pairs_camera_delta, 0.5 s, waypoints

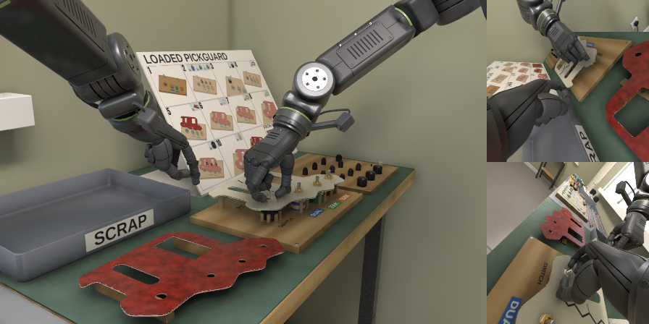R 42 62 695, -4 97 24, -74 13 -66, 12, tips 14 22 91, 14 57 91, 5 37 63, -8 34 55, -18 33 49. L -116 36 647, -11 93 34, -62 20 -76, 0, tips 28 -66 80, 24 -92 102, 5 -33 54, -8 -32 50, -19 -32 46. Base. Camera 273, 1 -96 -26

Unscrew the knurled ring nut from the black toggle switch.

R: position x=+0 y=-1 z=-1 rotation rx=-0.8 ry=+2.0 rz=+1.3 grip=-7 thumb thumb_x=+0 thumb_y=+5 thumb_z=-2 index index_x=+0 index_y=-6 index_z=-1 middle middle_x=+0 middle_y=+0 middle_z=-1 ring ring_x=+0 ring_y=+0 ring_z=-1 little little_x=+0 little_y=+0 little_z=+0 | L: position x=-1 y=+0 z=+0 grip=+1 thumb thumb_x=+0 thumb_y=+0 thumb_z=+0 index index_x=+0 index_y=+1 index_z=+0 middle middle_x=+0 middle_y=+0 middle_z=+0 ring ring_x=+0 ring_y=+0 ring_z=+0 little little_x=+0 little_y=+0 little_z=+0
